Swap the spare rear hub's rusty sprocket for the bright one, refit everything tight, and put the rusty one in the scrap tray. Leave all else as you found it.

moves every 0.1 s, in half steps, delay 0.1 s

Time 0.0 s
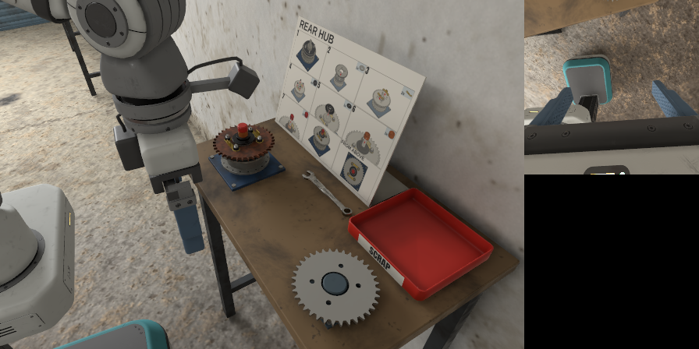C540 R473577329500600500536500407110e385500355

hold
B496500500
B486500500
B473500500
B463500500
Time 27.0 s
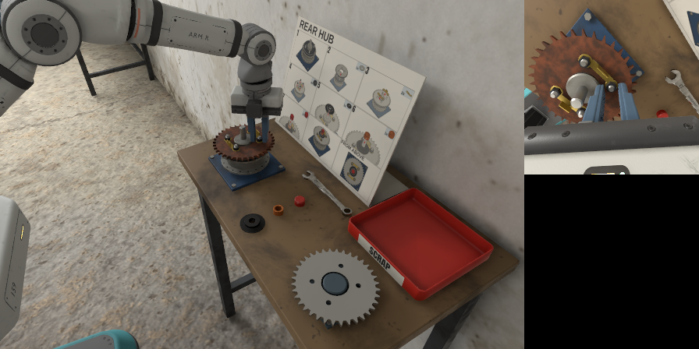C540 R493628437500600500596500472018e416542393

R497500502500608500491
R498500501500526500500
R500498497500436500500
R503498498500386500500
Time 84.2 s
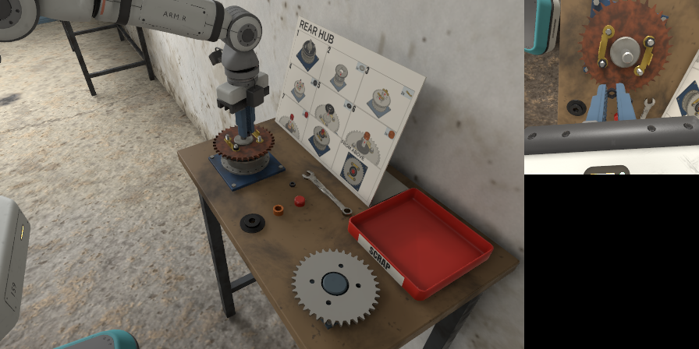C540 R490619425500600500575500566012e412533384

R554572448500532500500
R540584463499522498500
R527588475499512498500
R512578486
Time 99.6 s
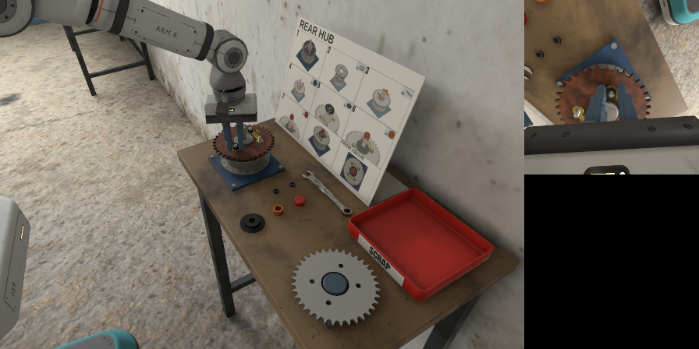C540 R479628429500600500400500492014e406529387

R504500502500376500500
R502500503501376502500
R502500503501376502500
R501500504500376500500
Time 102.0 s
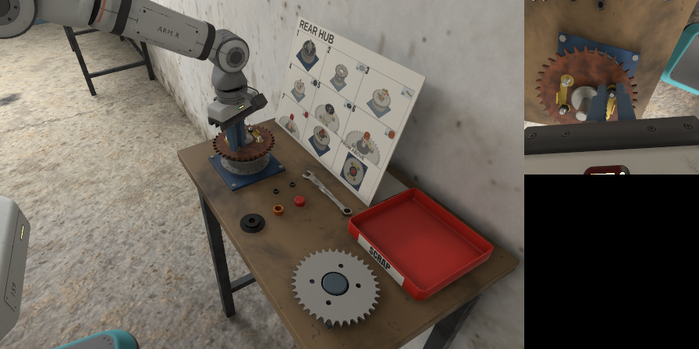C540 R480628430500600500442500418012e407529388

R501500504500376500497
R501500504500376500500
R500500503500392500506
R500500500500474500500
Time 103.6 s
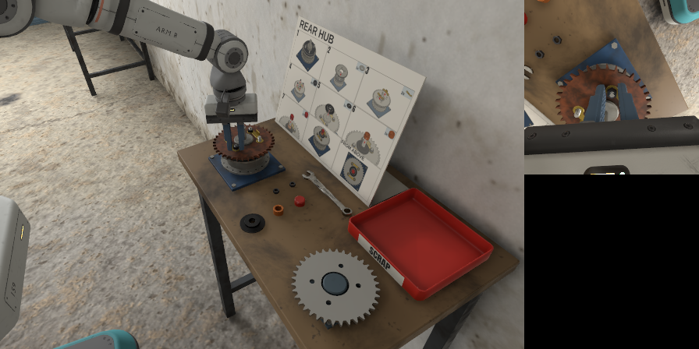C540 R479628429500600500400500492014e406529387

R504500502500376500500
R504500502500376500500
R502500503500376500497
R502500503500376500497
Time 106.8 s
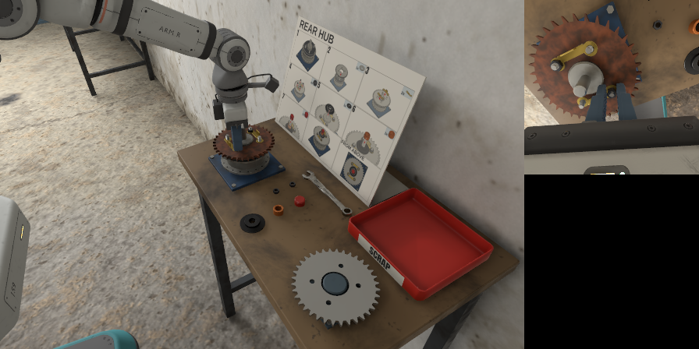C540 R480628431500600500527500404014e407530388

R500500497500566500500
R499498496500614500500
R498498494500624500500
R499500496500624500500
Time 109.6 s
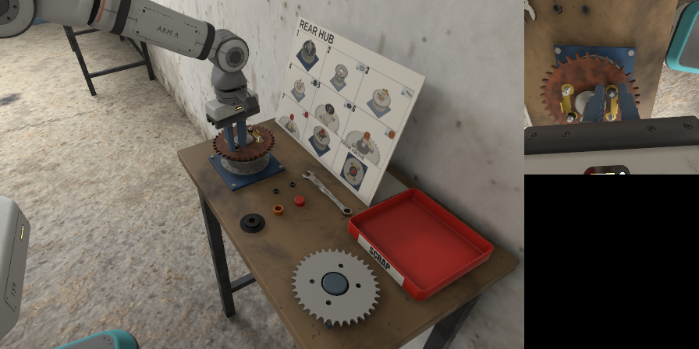C540 R479627429500600500408500461019e407529387

R497500500500608500491
R498498501500526500500
R503498500500436500500
R504498502500386500500
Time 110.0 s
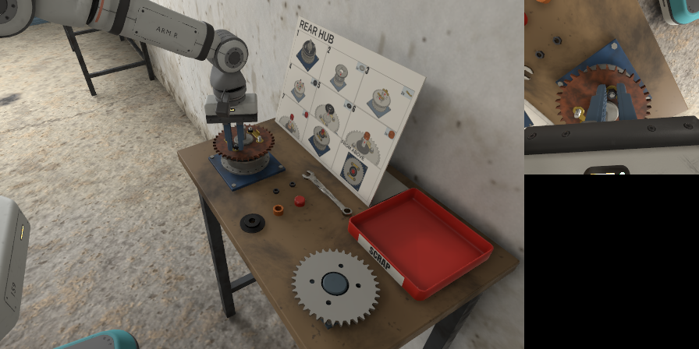C540 R479628429500600500402500482014e407529387

R504498502500376500495
R504498505501376502500
R504498505501376502500
R501498504501376502500
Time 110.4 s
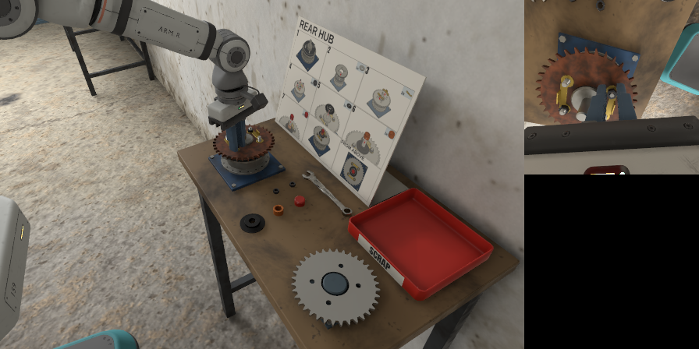C540 R480628430500600500452500412014e407530388

R501498504502376499500
R499498506502376499500
R498498504502392499510
R498498501500474500505
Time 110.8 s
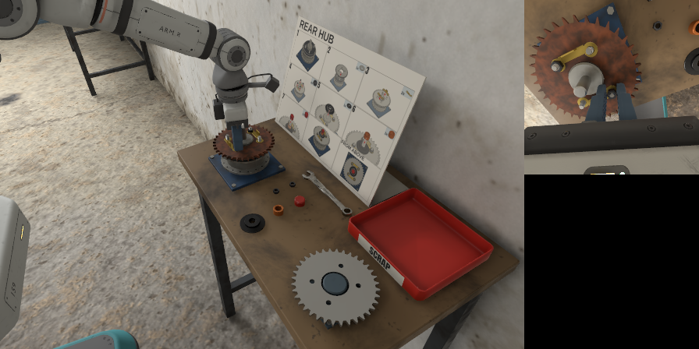C540 R480628431500600500527500404014e407530388

R500498497500564500500
R499498496500614500500
R498500494500624500500
R498500494500624500500
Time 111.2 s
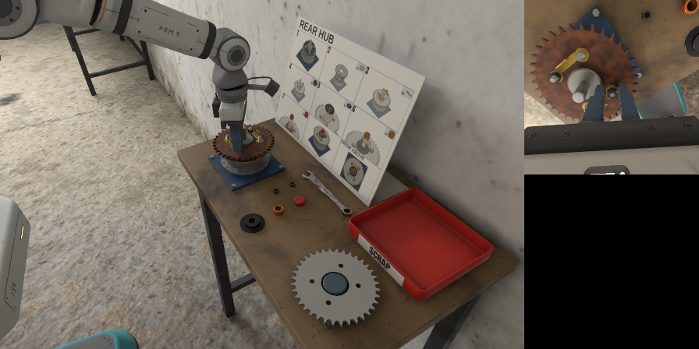C540 R480627430500600500473500404019e407530388

R498500494500624500500
R498500497500624500500
R496500498500624500500
R494500499500624500500
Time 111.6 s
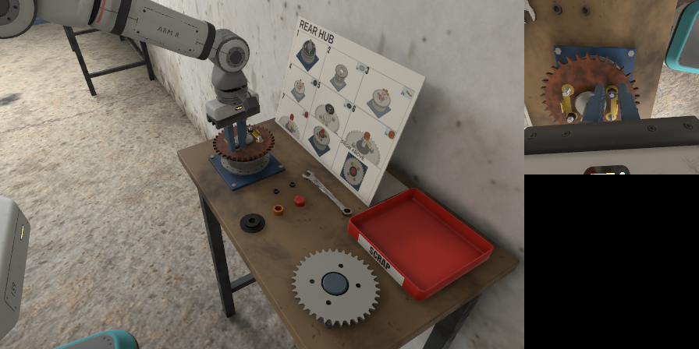C540 R480627429500600500413500451019e407529388

R494498499500610500491
R497498500500532500500
R503500500500448500500
R504500502500404500500
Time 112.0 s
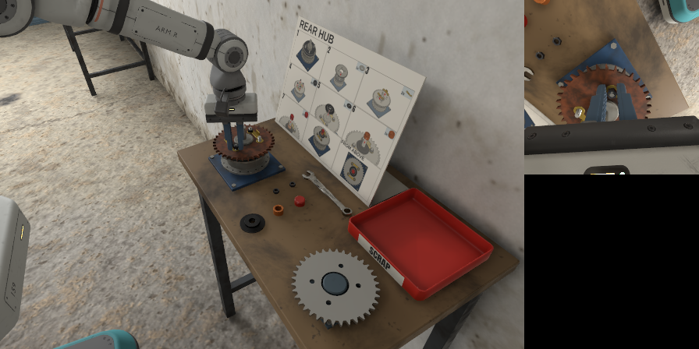C540 R479627429500600500400500495014e406529387

R504500502500396500500
R504500502500394500495
R502500503500394500500
R502500503501394502500
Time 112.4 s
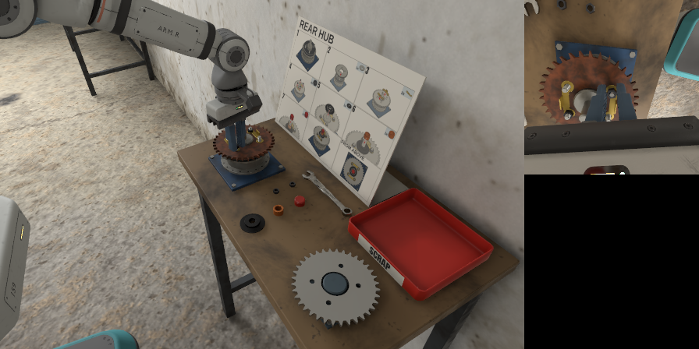C540 R480627430500600500437500422014e407529388

R501500504501394502500
R501500504502394499500
R501500504502394499500
R498500504500394500500
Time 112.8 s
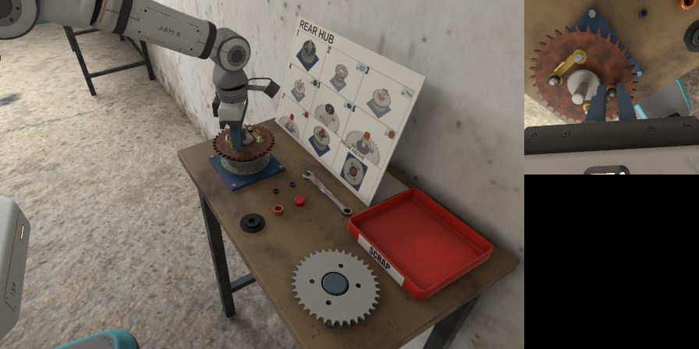C540 R480627430500600500508500400014e407530388

R498500504500402500500
R498496501500436500500
R498494501
R500492500
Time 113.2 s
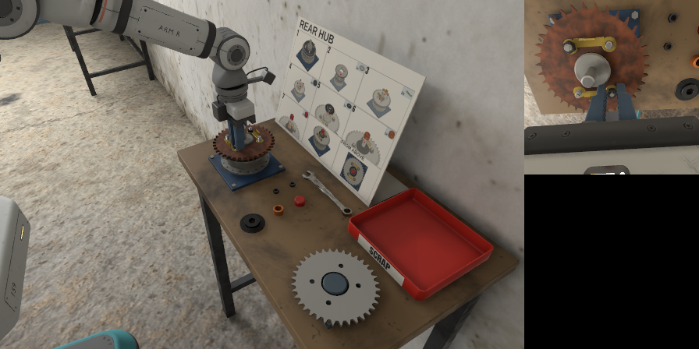C540 R480627431500600500553500415014e407530388

hold
hold
R500496500500512500510
R500500500500528500505
R500502497500562500500
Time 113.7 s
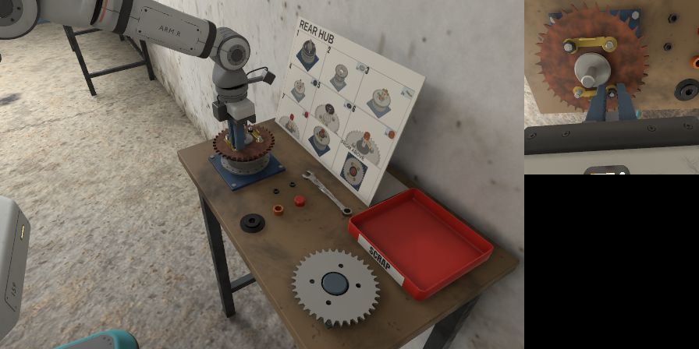C540 R480627431500600500548500412019e407530388

R501504494500592500500
R501502494500608500500
R499500496500610500500
R496500495500612500500
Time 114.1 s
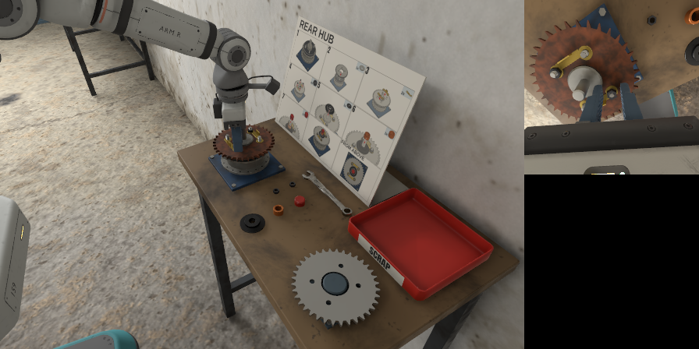C540 R480627430500600500495500400024e407530388

R496500495500612500500
R495498496500612500500
R496498498500596500491
R500500500500520500500
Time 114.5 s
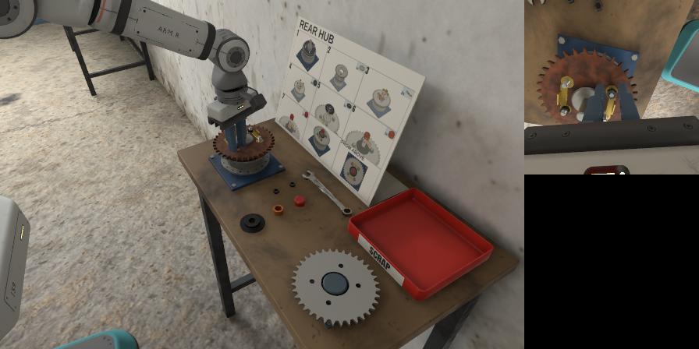C540 R480627429500600500419500442015e407529387

R501500502500436500500
R502500503500390500500
R502500503500380500497
R501500504500382500497
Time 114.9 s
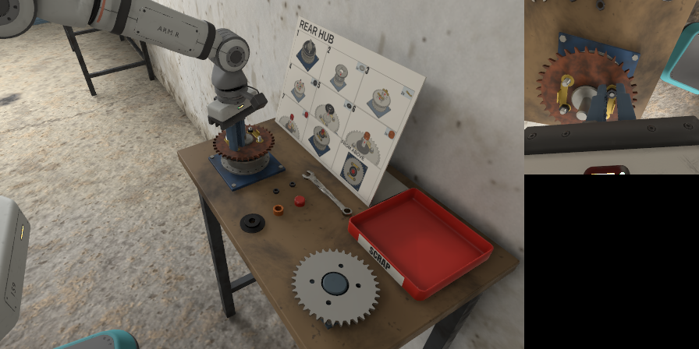C540 R480627430500600500442500419013e407529388

R501500504500382500497
R501500504500382500497
R498500504500388500497
R500496503500428500497
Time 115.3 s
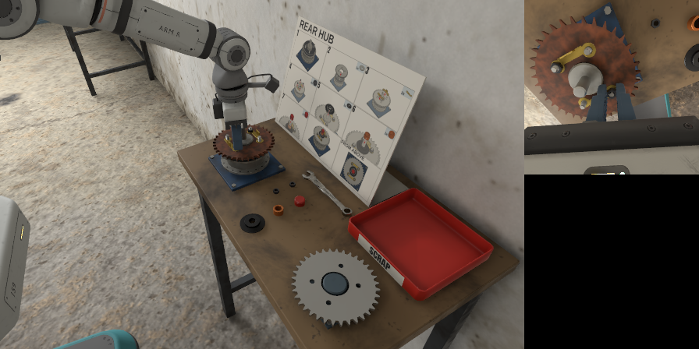C540 R480627431500600500523500403012e407530388

R500494500500472500497
R500494500500494500497
R500496500500500500497
R500498500500500500497
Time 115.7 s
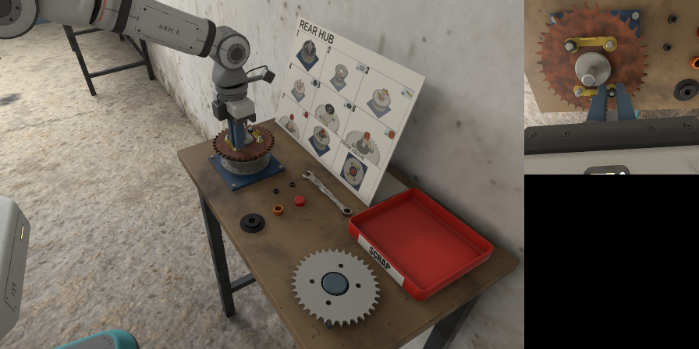C540 R480626431500600500553500415012e407530388

R500500500500500500497
R499496498500498500497
R502484493500488500497
R508472484500470500497
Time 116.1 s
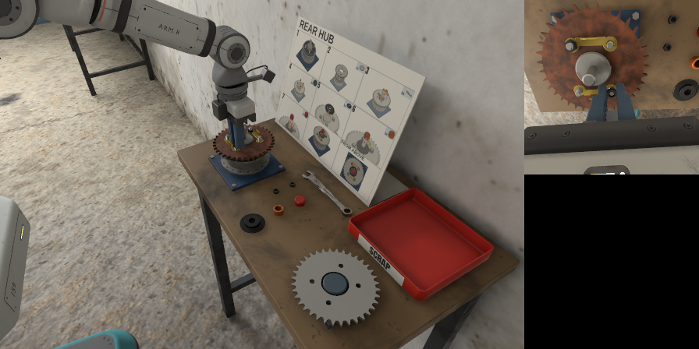C540 R480626431500600500554500416012e407529388

R516476468500440500500
R521490457501412502500
R523504453500398500500
R524512452500396500500
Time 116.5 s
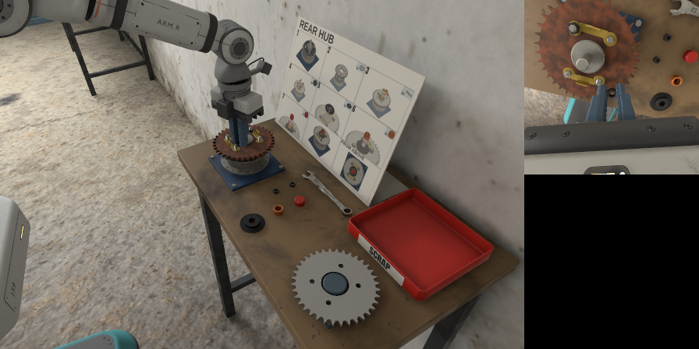C540 R483622425500600500582500443012e407528385

R523524451500396500500
R525536449500398500500
R525558449500408500500
R521576455502424499497
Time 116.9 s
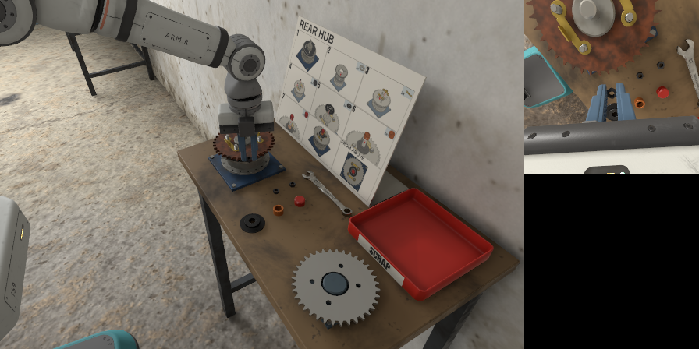C540 R489628414500600500597500522012e413531380

R515584469502454499497
R507574485500482500497
R501556494
R499540498499500498510
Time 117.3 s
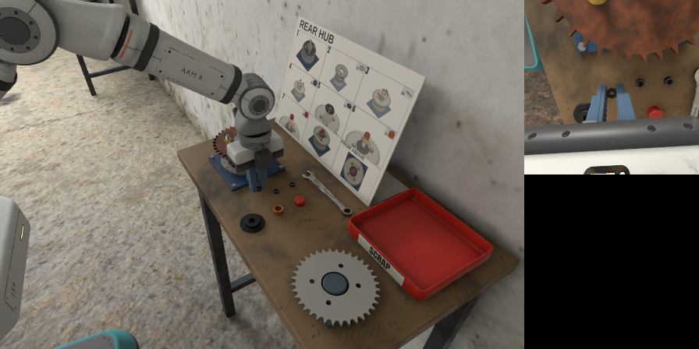C540 R491643408500600500588500548012e417536380

R500520500500500497509
R498508501500500500500
R500500500
hold
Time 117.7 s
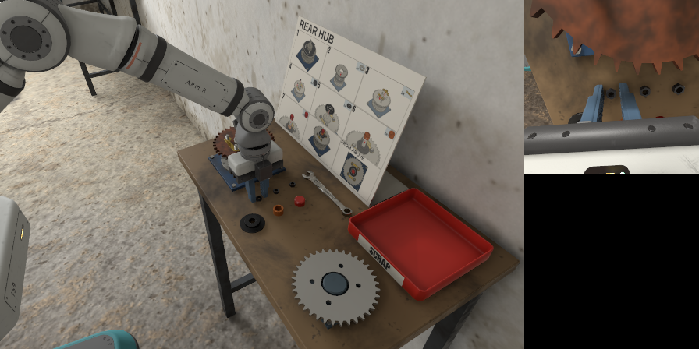C540 R491649408500600500587500549021e419539380

hold
hold
R500478500
R500454503500504500500
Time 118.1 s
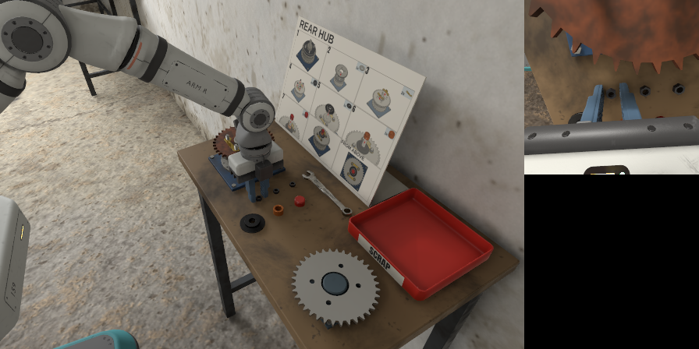C540 R491648408500600500587500548021e419539380

R499428508500518500500
R498414514500538500500
R498414524500566500500
R497424532500588500500
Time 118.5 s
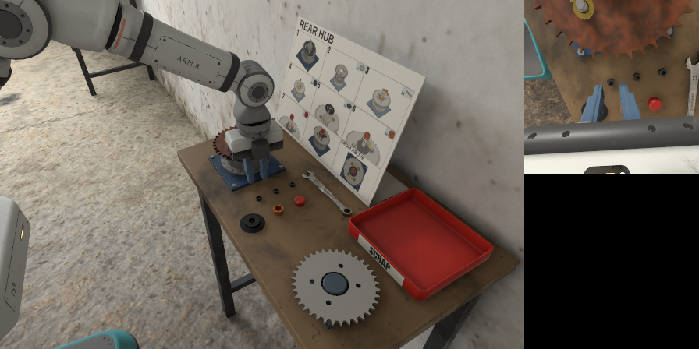C540 R491631411500600500597500523021e414532380

R496442535500598500500
R496458535500600500500
R498468534500602500500
R496472535498602501500
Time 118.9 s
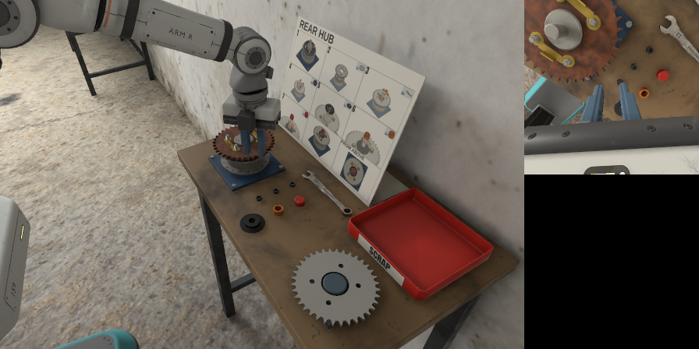C540 R490622417500600500593500462021e411530381

R496478535500602500500
R496482535500602500500
R496484535500602500500
R496488535500602500500
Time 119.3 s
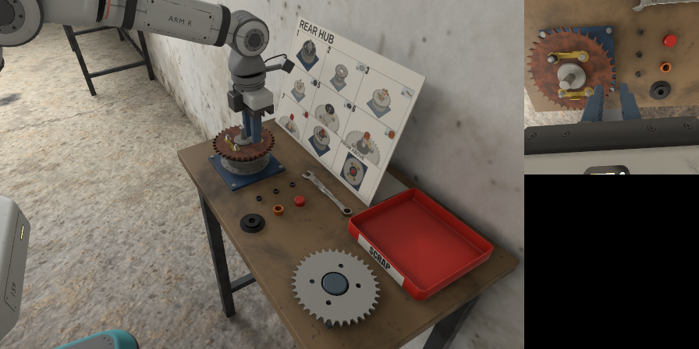C540 R489617426500600500535500406021e410531385

R498492534500602500500
R496492535500600500500
R495494536500600500500
R496496538500602500500
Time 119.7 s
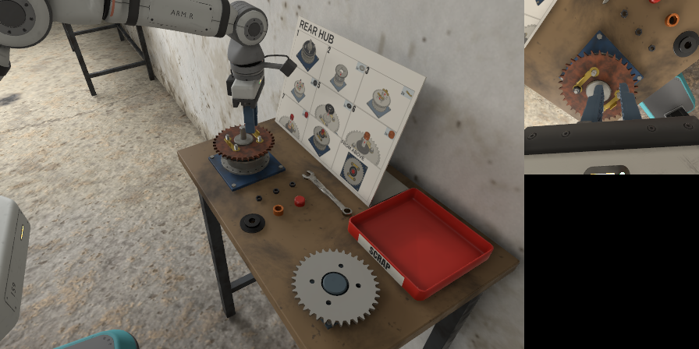C540 R489615433500600500464500407021e410533389

R497500537500602500500
R497504540500602500500
R495508541500602500500
R495516544500598500500
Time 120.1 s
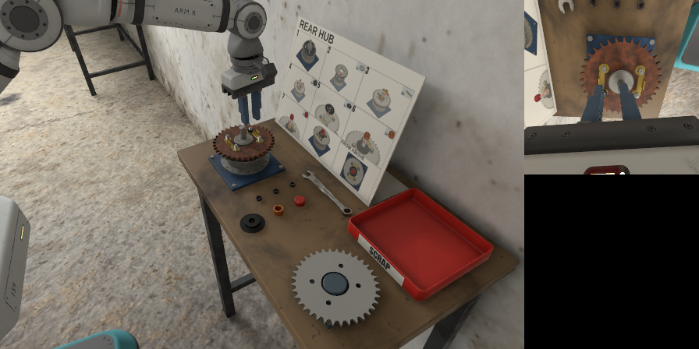C540 R488616440500600500415500447021e411536392

R496530545500584500500
R496542542500566500500
R497546527502538499500
R498540511
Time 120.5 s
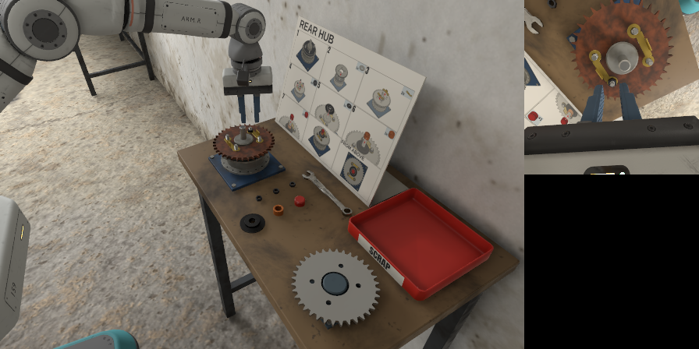C540 R487624450500600500400500501021e413543399

R500526500
R499516498
hold
R499502498500500500479
